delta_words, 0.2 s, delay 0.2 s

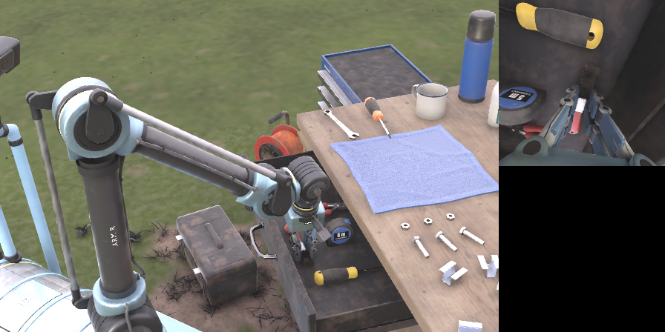R 62 1073 1228, -5 98 20, -97 0 -23, 18. Camera 1849, -4 55 83, 100 7 0

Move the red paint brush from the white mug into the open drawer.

R right 1 down 2 open 18
